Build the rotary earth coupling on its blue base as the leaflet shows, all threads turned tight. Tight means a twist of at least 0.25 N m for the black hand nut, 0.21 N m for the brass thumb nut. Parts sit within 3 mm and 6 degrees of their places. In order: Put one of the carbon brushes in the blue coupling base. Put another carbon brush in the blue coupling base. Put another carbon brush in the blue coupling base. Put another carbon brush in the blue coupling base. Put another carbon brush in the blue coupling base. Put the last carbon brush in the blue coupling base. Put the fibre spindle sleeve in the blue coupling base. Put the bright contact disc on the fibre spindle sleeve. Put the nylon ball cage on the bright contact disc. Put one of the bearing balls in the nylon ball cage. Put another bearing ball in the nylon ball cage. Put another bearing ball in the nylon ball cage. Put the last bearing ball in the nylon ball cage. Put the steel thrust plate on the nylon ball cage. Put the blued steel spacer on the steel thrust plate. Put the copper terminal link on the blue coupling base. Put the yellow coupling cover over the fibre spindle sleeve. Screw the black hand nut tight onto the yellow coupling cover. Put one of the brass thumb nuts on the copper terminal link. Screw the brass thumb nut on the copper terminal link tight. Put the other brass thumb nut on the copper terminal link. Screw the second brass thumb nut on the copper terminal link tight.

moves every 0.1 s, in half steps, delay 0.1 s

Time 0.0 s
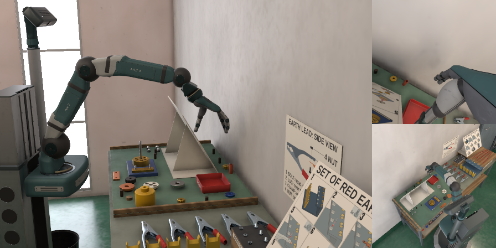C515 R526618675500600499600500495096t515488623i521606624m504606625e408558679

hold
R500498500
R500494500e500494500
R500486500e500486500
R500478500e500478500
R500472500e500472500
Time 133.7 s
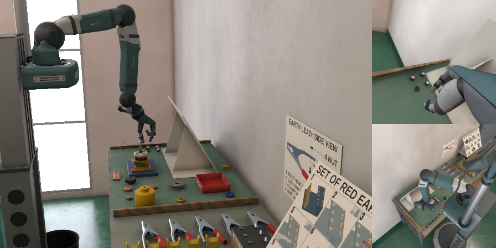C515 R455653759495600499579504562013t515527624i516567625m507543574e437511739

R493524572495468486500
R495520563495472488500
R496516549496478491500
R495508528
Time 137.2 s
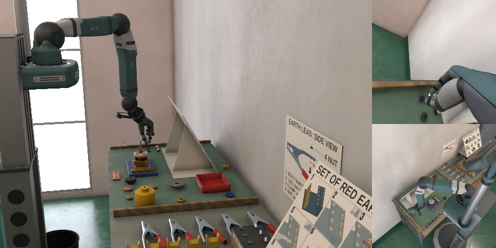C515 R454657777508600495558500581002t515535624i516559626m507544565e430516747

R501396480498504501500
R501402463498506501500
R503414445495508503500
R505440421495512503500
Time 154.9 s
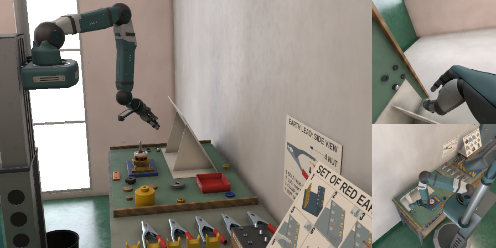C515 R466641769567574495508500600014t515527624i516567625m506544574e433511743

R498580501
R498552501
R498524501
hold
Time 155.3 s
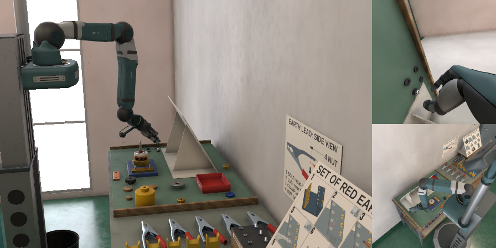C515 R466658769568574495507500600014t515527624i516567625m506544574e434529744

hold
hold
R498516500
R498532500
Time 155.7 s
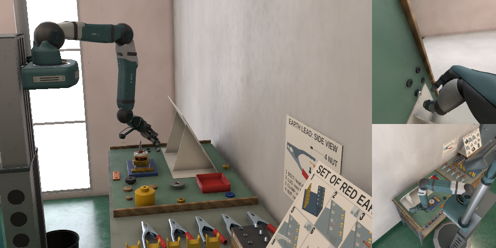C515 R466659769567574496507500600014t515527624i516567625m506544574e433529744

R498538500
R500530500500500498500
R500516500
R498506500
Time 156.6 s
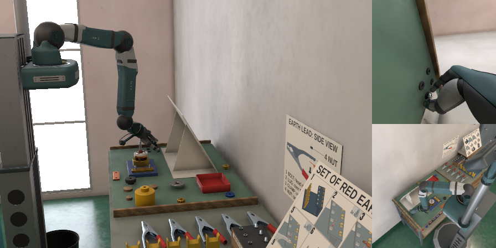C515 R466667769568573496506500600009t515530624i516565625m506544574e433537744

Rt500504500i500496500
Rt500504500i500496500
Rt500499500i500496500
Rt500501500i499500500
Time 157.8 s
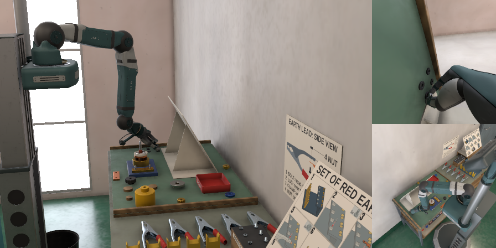C515 R466667769568573496506500600002t515535624i516560625m506544570e433537744

Ri501493498m500500497
R500496498
R499476494500502502500
R495456486501504504500m500500498
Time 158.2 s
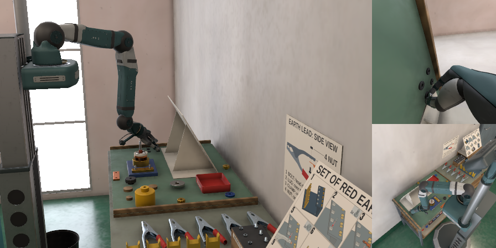C515 R466666769568573496506500600002t515535624i516560625m507544567e433537744

R487446460502512509500
R480450431504520515500
R478456414505526520500
R475464408505530520500
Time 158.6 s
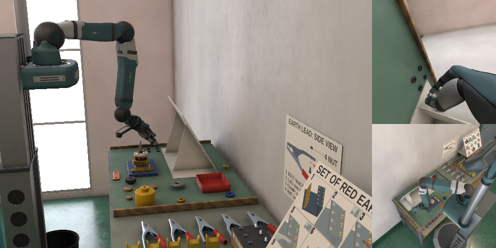C515 R463657761562578492514499599002t515535624i516559625m507544565e435526742

R475468408505530520500
R477472408506532518500
R479472410506532518500
R480474415506532516500
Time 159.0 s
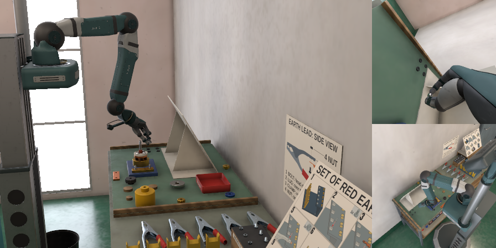C515 R457650743548586484535497594002t515535624i516559625m507544565e441517735

R479476417506532516500
R481478419506534516500
R482484423507532514500
R485494433505530512500
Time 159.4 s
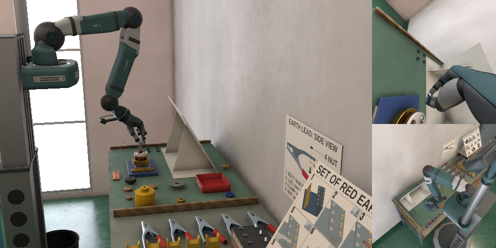C515 R451645726533592479556498582002t515535624i516559625m507544565e446512725

R489510450504522509500
R493522468503514505500
R498518483501508502500
hold
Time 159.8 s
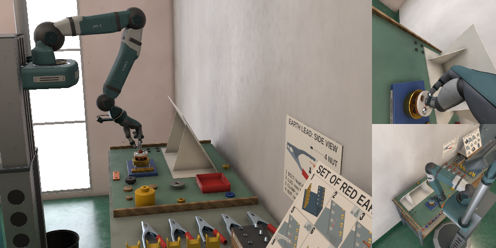C515 R448646715524595478570499572002t515535624i516559625m507544565e450514717

hold
hold
R500506500498498500500
R500512502
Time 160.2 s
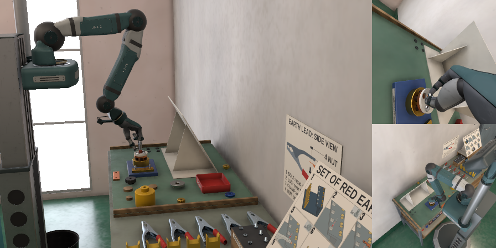C515 R448647715523595478571500571002t515535624i516559625m507544565e451515717

R500512502
R500508500
R500504500
hold
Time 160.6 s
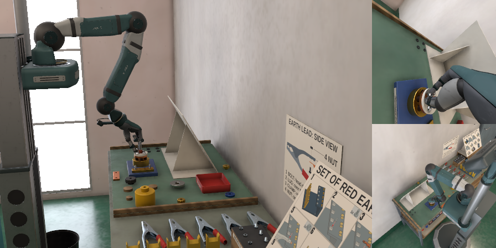C515 R448649715523595477570500571002t515535624i516559625m507544565e451517717

hold
Rt500503499i500497499
Rt500501500i500501500
Rt500498500i500502500
Rt500497500i500503500
hold
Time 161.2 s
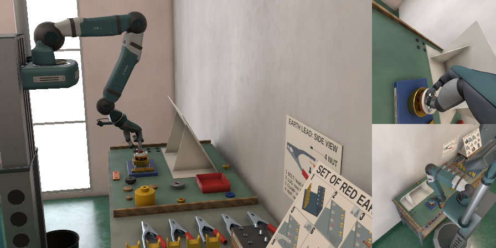C515 R448649715523595477570500571004t515534624i516561625m507544565e451517717

hold
hold
Ri500502500
hold
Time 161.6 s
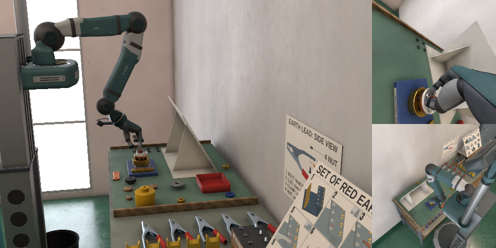C515 R448649715523595477570500571006t515532624i516562625m507544565e451517717

Rt501499500
R500490500
R500470500i499501501
R500464500t500499500i499500500m500500502
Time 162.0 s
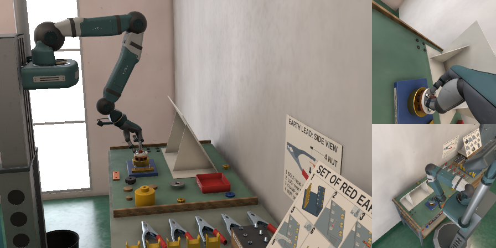C515 R448649715523595477570500571008t515531624i516563625m507544565e451517717

R500478500
Ri500499500m500499507
hold
Rm500500504
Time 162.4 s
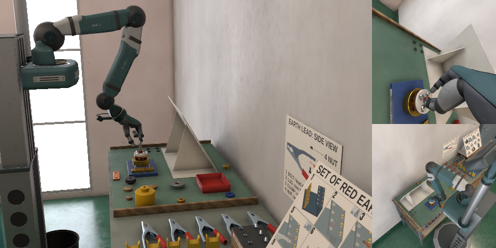C515 R448644715523595477570500571009t515530624i515564625m507544567e450511717

Rt500499501i500502501m499501502
Rt499490502i500512502m499501512
Rt499475502i503527502m498513536
Rt500465499i507535499m498543550
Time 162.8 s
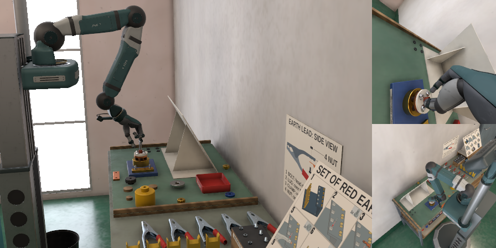C515 R448644715523595477570500571013t515528625i515567627m506543574e450511717

Rt501467497i506527497m499557540
Ri506516496m502549517
Rm502527502
Rm502511499
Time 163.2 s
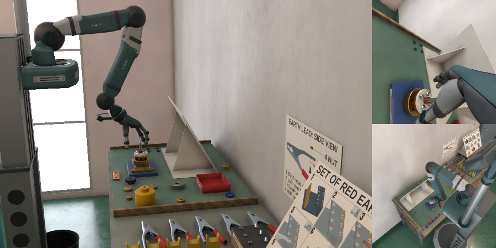C515 R448644715523595477570500571093t515490624i522601626m505596626e450511717

hold
hold
hold
R501468496497502512500t500505501i500501499m500497500
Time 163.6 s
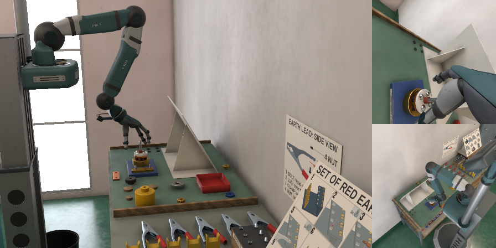C515 R448644715523595477570500571096t516488623i523601626m507606625e450511717

R502438492492506523500t500516501i500491499m500487500
R502422482491512529500
R500424467493518529500t499511500i501493499m500488500
R497438454498526524500i501498499m500495500
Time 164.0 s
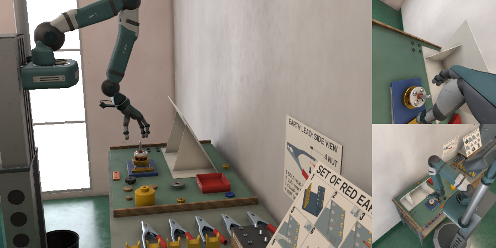C515 R447632712507596473573514567076t516502624i523592625m507595625e446494713

R495458443502532519500t500503500m500499500
R495476437503536513500t500501500i500497500m500498500
R498488434504538509500i500498500
R503496435505538505500
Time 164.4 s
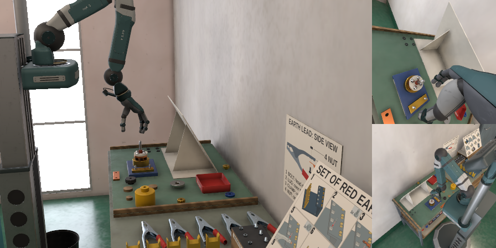C515 R445624701489596475584523549070t515505624i524590625m507591625e441480701

R512500435505538503500
R522500435506538501500m500499500
R532500436506536501500
R547500433505536503500
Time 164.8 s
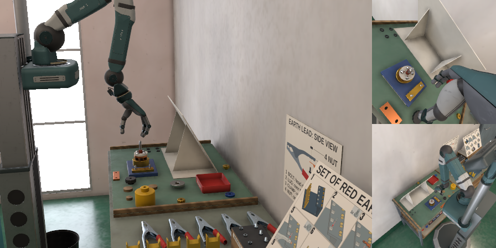C515 R448624689481597483594523524069t515505624i524589625m507589625e443479689

R562500431506538501500
R575498430506536501500
R585498430506534501500
R593502432506530499500
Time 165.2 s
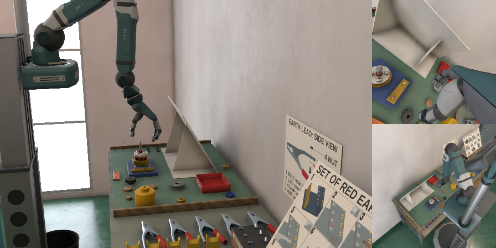C515 R461624675476597493597524500069t515505624i524589625m507589625e442478677

R596510437505526497500
R592526442503522495500
R585544447502520490500
R569566455502518484500
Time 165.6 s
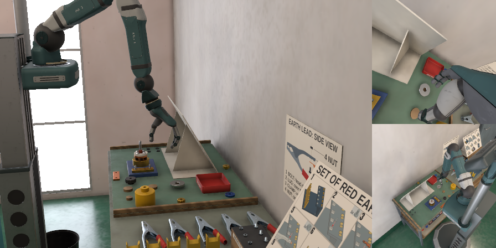C515 R480628663477597502596523483069t515505624i524589625m507589625e444483669

R554584464499512479500
R534596477497508477500
R517598488495504476500
R505588495495502478500
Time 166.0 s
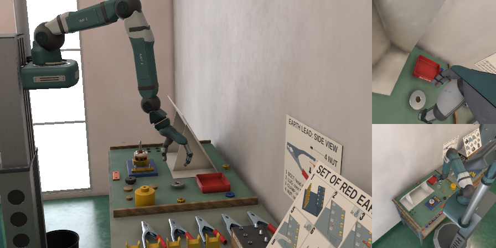C515 R491645656490599503596510474069t515505624i524589625m507589625e451501664

R500570498496500483500
R498542500497500489500
hold
hold
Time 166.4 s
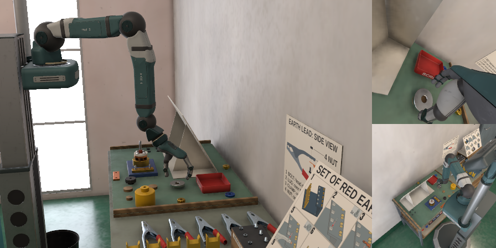C515 R492658656500600500596500473069t515505624i524589625m507589625e454517662

hold
R500516502
R500532502
R500538500
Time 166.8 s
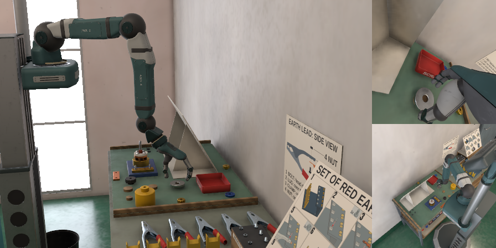C515 R492660656500600500596500474069t515505624i524589625m507589625e454518662

R500530500
R498518500
R500506500
hold
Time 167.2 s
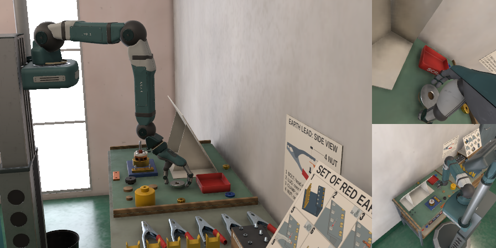C515 R492665656500600500596500474069t515505624i524589625m507589625e455525662

Rt500505500i500494500m500495500
hold
Rt500505500i500494500m500495500
Rt500505500i500495500m500495500
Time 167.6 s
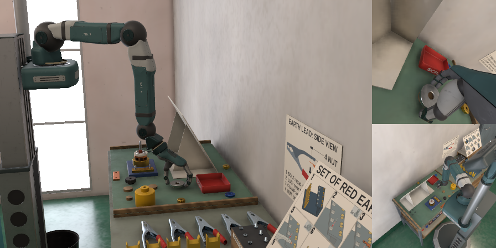C515 R492665656500600500596500474060t515509624i524584625m506585625e455525662

Rt500505500i500495500m500495500
Ri500495500m500495500
Rt500501500i500499500m500499500
Rt500507500i499497500m500498500
Rt501514499i499494500m500495499
Rt501518497i499492499m500493498
Rt501517498
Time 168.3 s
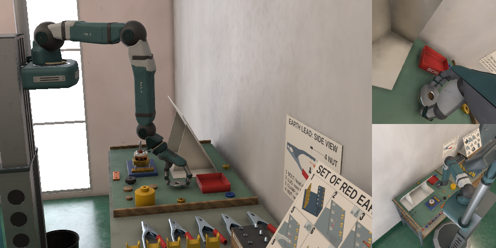C515 R492665656500600500596500474053t515513624i524580625m506581625e455525662

R500500500t501518497i499490498m500491498
Ri499490499
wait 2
R500474500
R498446501
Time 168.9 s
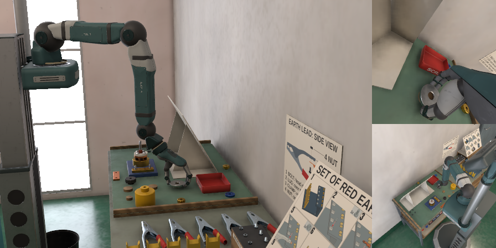C515 R492665656500600500596500474051t515514624i524580625m506580625e455525662

R495418503
R490402508500498500500
R484396515
R472402524500496502500
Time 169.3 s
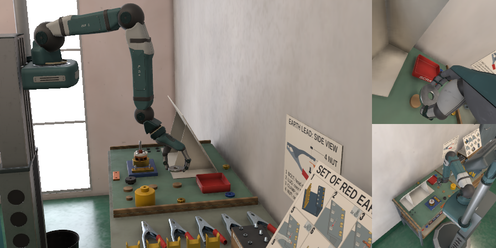C515 R490647657501600500597499474051t515514624i524580625m506580625e453510663

R453416540500492502500
R438434553500490502500
R427460565500488500500
R421482571502486500500
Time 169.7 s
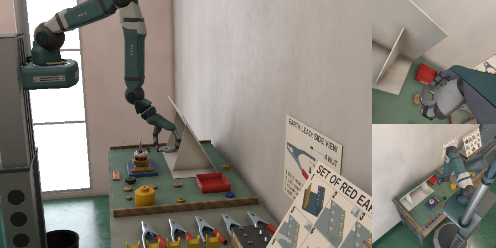C515 R480631666501600499598499480051t515514624i524580625m506580625e448492668

R422494576501484502500
R425498581500480502500
R432500586500474500500
R439502592500472500500
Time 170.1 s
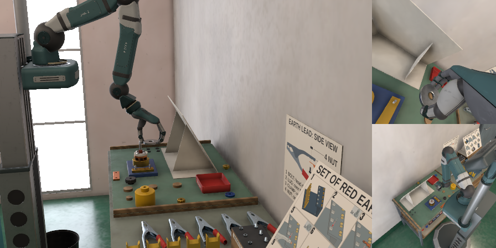C515 R464630681500600499600500493051t515514624i524580625m506580625e449490677

R449502599502468500500
R458500603502466500500
R466496605502466500500
R473498596501468502500
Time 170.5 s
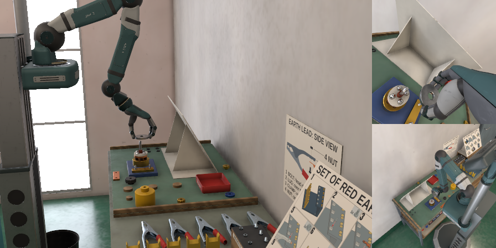C515 R454630701501600500599499516051t515514624i524580625m506580625e450492694

R483518562500480500500
R494536525500492500500
R499530506
hold
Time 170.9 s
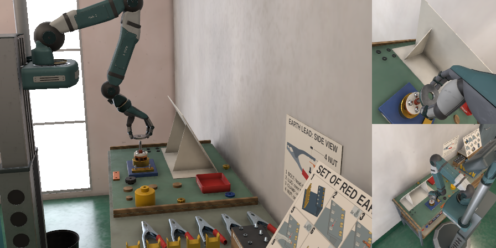C515 R451634711500600499596500528051t515514624i524580625m506580625e449496707

hold
hold
R502510500500500500500
R502522500
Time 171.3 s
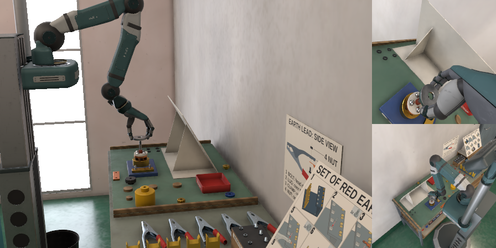C515 R451635712500600500596500528051t515514624i524580625m506580625e449498707

R501536502
R501542502
R500540500
R500532498
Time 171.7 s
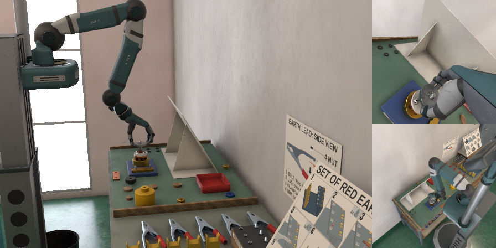C515 R452643712500600500596500528051t515514624i524580625m506580625e451505708

R500522500
R498514500
R500512500
R500510500
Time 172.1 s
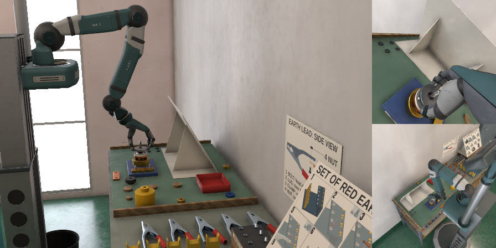C515 R452647712500600500596500528051t515514624i524580625m506580625e453511708

R500506500
hold
hold
R500500500t500513498i500493499m500493499
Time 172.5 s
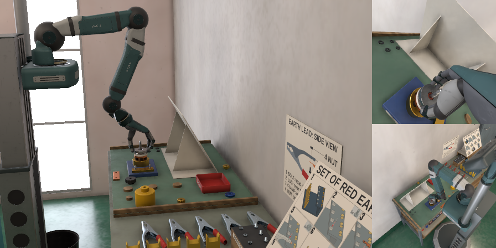C515 R452649712500600500596500528051t515514624i524580625m506580625e453513708

Rt500504500i500498500m500498500
Rt500499500i500501500m500501500
Rt500497500i500504500m500503500
Rt500496500i500505500m500505500
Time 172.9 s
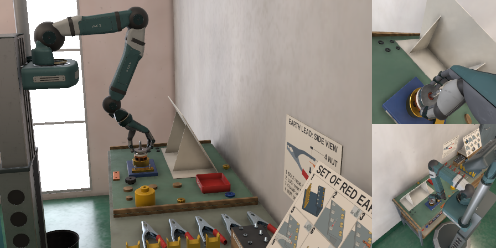C515 R452649712500600500596500528054t515512624i524581625m507581625e453513708

Rt500494500i500506500m500507500
Rt500496500m500504500
hold
hold
hold
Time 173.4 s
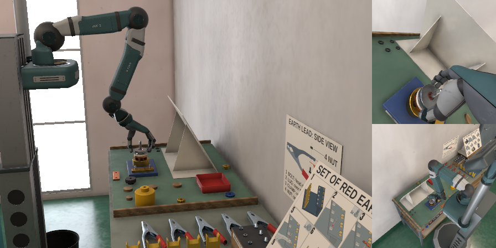C515 R452649712500600500596500528065t515507624i524587625m507587625e453513708

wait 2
R500496500
R500476500
R500452500
R498440500
R498444500
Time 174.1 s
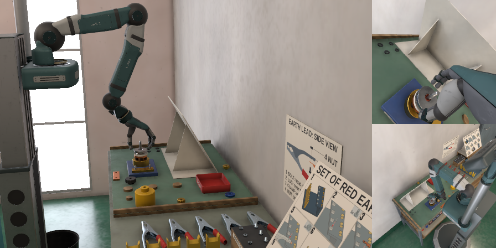C515 R452644712500600500596500528066t515507624i524587625m507587625e452507708

R500466500
R500488500
hold
hold
